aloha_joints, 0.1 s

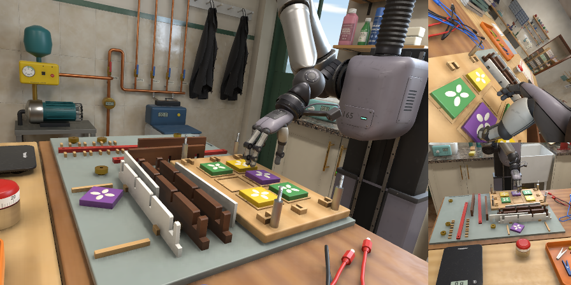R joints 144 8 37 131 62 44 -52, 429 0 81, 7 0 -100, 100 2 7, 67, tips 13 0 104, 20 79 105, 6 79 105, -9 34 55. Torso joints 756. Base. Camera 856 425 261, -55 -80 -25, -84 54 12
[2.510, 0.141, 0.654, 2.281, 1.078, 0.767, -0.912, 0.83, 0.013, 0.000, 0.104, 0.020, 0.079, 0.105, 0.006, 0.079, 0.105, -0.009, 0.034, 0.055, 0.756, 0.000, 0.000, 0.000]

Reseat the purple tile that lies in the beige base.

[2.467, 0.155, 0.628, 2.332, 0.971, 0.806, -0.824, 0.84, 0.013, 0.000, 0.104, 0.020, 0.079, 0.105, 0.006, 0.079, 0.105, -0.009, 0.034, 0.055, 0.756, 0.000, 0.000, 0.000]
